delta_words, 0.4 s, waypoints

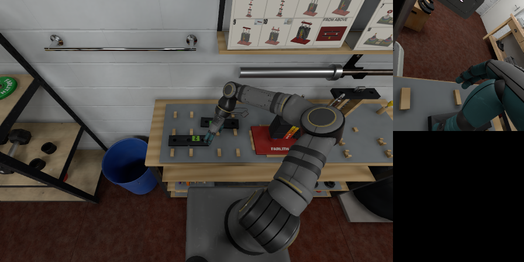R 78 667 400, -1 100 1, -67 0 -75, 68, tips 13 -1 104, 18 80 106, 4 80 105. Base. Head 0 57. Camera 788, 0 84 54, 100 0 0

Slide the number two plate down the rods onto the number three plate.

R left 84 down 28 away 30 ccw 30 close 1t500500500i500500500m500500500 B500500500
